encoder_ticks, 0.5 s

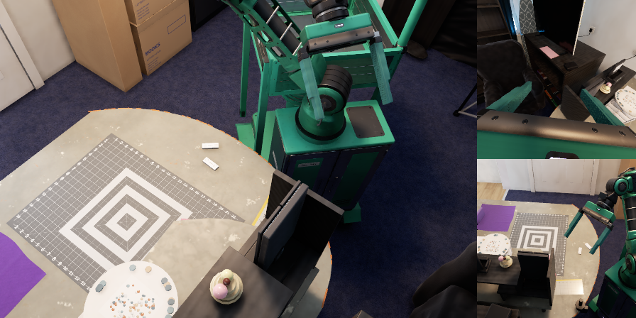R joints -61 -52 -20 111 60 41 145, 629 -195 480, 82 13 -55, 10 -99 -9, 128. Camera 1113 -505 1044, -56 10 -82, 14 99 2
1357,1451,1821,3309,2734,2509,3696,128

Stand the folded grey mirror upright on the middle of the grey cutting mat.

1369,1623,1706,3173,2822,2574,3711,128
